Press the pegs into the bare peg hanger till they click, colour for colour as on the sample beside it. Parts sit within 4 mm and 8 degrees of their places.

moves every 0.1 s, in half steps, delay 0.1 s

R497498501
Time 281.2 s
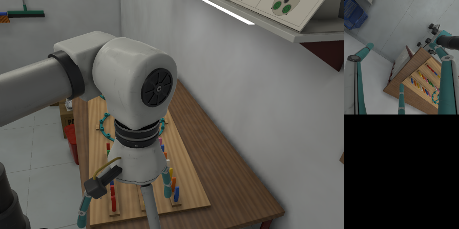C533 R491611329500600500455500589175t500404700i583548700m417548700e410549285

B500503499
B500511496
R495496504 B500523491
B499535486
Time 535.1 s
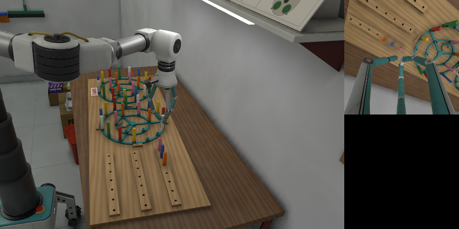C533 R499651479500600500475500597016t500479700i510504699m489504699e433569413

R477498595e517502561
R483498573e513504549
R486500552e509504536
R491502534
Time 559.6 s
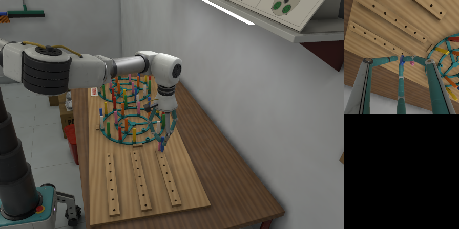C533 R501663461500600500476500597015t500480699i511505699m490504699e429574405

R445424586
R434452605
R435478603
R443490589e514496531
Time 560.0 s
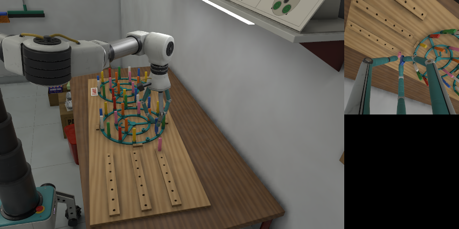C533 R493652474500600500475500597015t500480699i511505699m490504699e430569406

R455498569
R466500550
R477500535
R484502523
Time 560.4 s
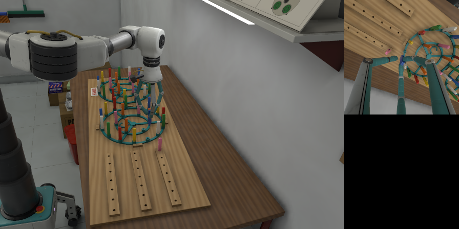C533 R486651485500600500475500597015t500480699i511505699m490504699e432568411

hold
hold
hold
hold
hold
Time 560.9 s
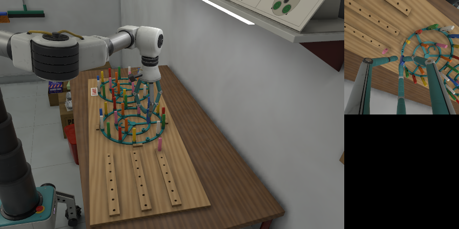C533 R485652487500600500475500597015t500480699i511505699m490504699e433568412

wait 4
R497528505498496499500
R498556508496494500500
R498582508496494500500
R498586508
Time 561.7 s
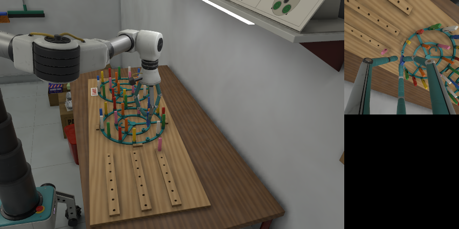C533 R485657488500600499473501596015t500480699i511505699m490504699e433570413

R496572502
R495554501
R497536501
R497530501
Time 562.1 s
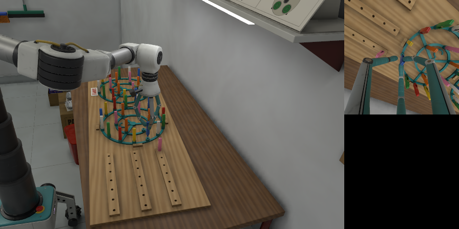C533 R485668488500600498472502596015t500480699i511505699m490504699e434576415

R499520502e500506504
R496516502
R496508502
hold
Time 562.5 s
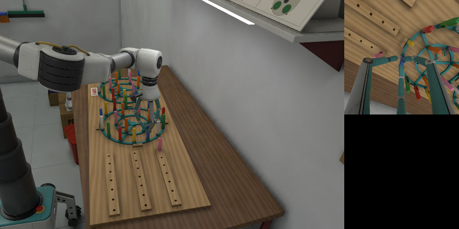C533 R485672488500600498472502596015t500480699i511505699m490504699e433578416

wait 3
R497498501i497500499m503500499
Ri500500501m500500501
Rt500499500i501501500m499500500
Rt500498500i501501500m499501500
Rt500497500i502501499m498501499
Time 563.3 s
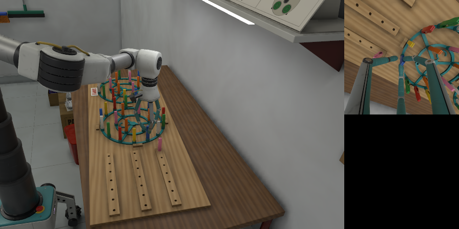C533 R485673488500600498472502596017t500480699i512505699m488504699e433578416

R497494501t500499500
R497484501t500502500i502502500m498502500
R496470502i504503501m496504501
R497462505i504504501m496504501
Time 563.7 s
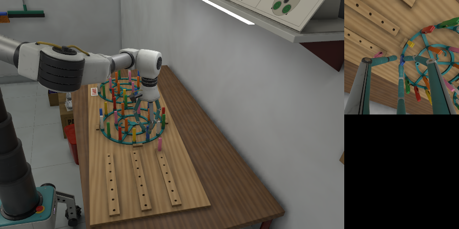C533 R485672488500600498472502596021t500478699i514506698m487505698e433578416

R495462509
R496472507
Rm499501500
Rt500499500
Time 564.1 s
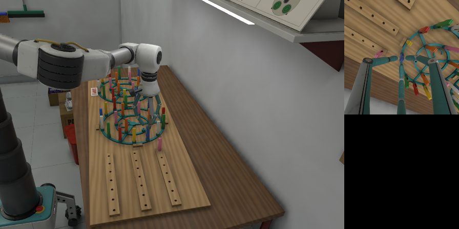C533 R485667489500600498472502596026t500480699i517510699m483509699e434576415

hold
hold
Rt500503501i495497500m505497500
hold
Rt500504501i494497500m505497500
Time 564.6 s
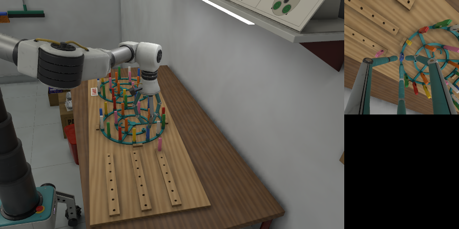C533 R485666489500600498472502596023t500481700i515508699m485508699e434575416

Rt500505500i494497499m506497499
Rt500506500i494497499m506497499
Rt500506499i494496499m506497499
Rt500507499i494497499m506497499
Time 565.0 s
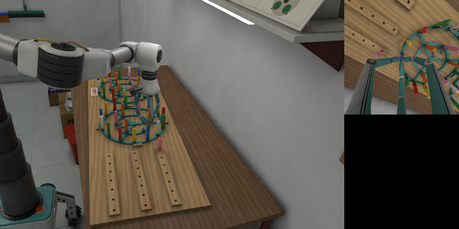C533 R485666489500600498472502596008t500487700i508505699m492505698e434575416

Rt500507499
Rt500506499
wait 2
R497502501i498498499
R497508501
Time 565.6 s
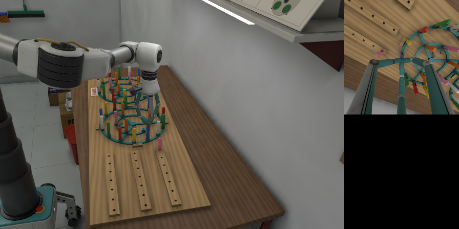C533 R485666489500600498472502596000t500494699i505503699m494504698e434575416

R497518501
R496526502
R496532502m504498499
R497538501i498500500
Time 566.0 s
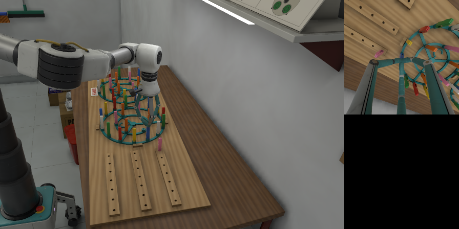C533 R485668489501600498472502596000t500494699i505502698m494503698e434576416

R497538498m503499500
Rt500504499
Rt500507498i498501501
Rt500508498
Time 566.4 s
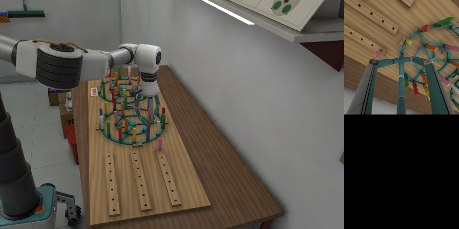C533 R485668489502600499472502596000t500493699i506501696m495501697e434577417

hold
hold
R495506497t500501500i499500501m501499501
R496480495t500499500i500499500m500499500e499484490
R508466482i501500500m499500500e497478485
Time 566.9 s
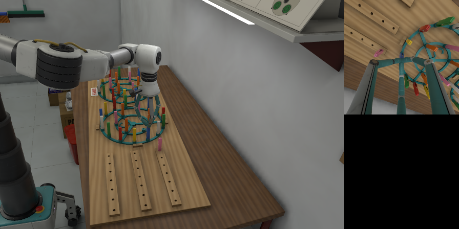C533 R485668489501600499472502596000t500494699i506502697m495502697e434577417

R524456463t500498500i502500500m499500500e496476479
R542462441t500492500i507505501m493504501e491482472
R553482425500502500500t500488500i511508502m489507502e492490474
R556500424500504500500t500490500
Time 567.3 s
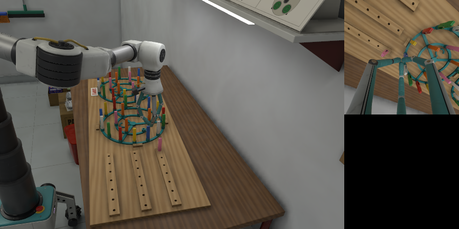C533 R489664484500600498472502596005t500490699i509503697m493503697e433574414

R549510436503504499500i504503501
R533516455503504499500t500498500i501501501
R521520468
R512520484501504498500
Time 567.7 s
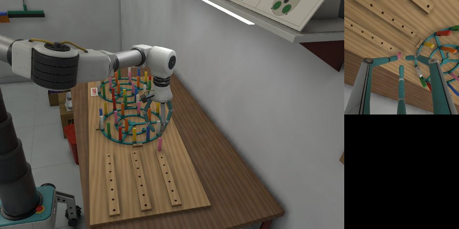C533 R497665473500600499474500596026t500480699i517510699m483509699e432574411

R504516493
hold
R497502501m499501501
R497500501500500500500
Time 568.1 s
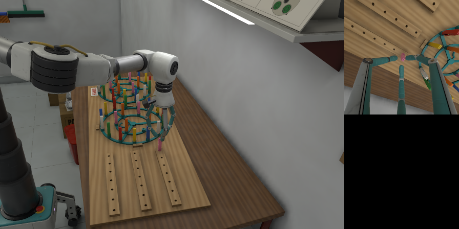C533 R499668471500600500475500597027t500479699i517510699m483509699e432576410

hold
hold
hold
R496496502
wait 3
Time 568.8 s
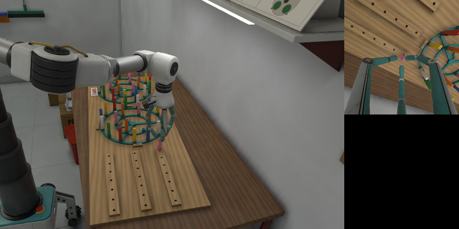C533 R499668471500600500475500597028t500479699i517510699m482510700e432576410

R496514502
R495528501
R495536501
R497532501
R497520501
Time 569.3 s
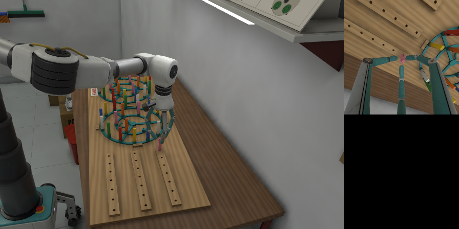C533 R499672471500600500475500597028t500479699i517510699m482510700e432578411

R497510501
hold
hold
hold
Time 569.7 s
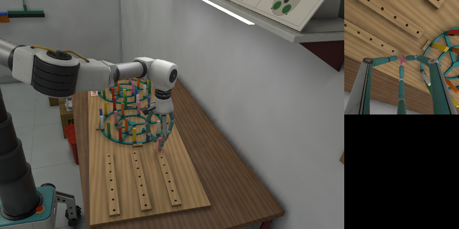C533 R499675471500600500475500597028t500479699i517510699m482510700e432579411

Ri496498501m505497501
Ri493496499m508495498
Ri492496498m509495498
Ri492495497m509495497
Ri492496498m508496498
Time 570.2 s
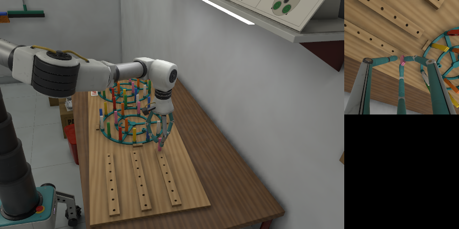C533 R499675471500600500475500597018t500479699i512507699m489506699e432579411

Ri492496498m508497497
Ri492498498
Rm508499498
Ri492500498m507500498
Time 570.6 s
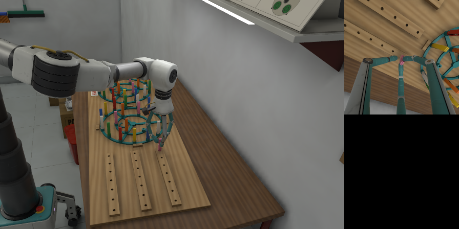C533 R499675471500600500475500597015t500479699i511504699m490503698e432579411

hold
hold
R497478501
R496456502500502500500
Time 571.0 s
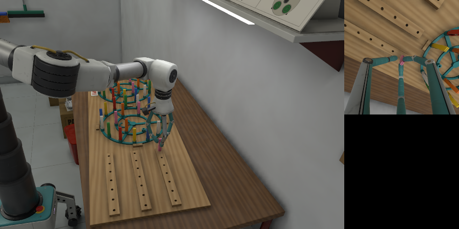C533 R499675471500600500475500597016t500479699i511505699m490504699e432579411

R496424502e502464492
R493402508e504452493
R483392525
R470396547
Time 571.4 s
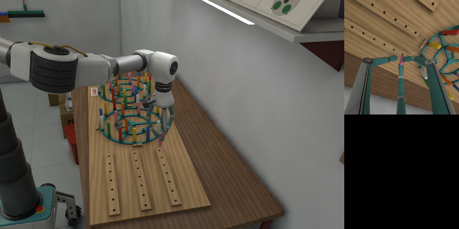C533 R499666471500600500476500597016t500479699i511505699m490504699e431574410

R455420573499498502500
R443450594
R435474608
R434488609e517496550
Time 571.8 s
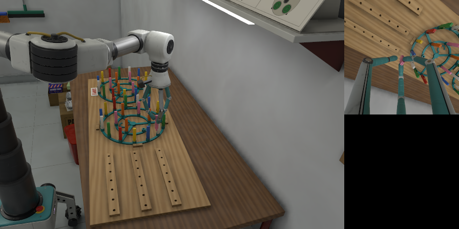C533 R493652481500600500476500597016t500479699i511505699m490504699e433569412

R438494598
R447498583
R461498563
R470500547500498500500
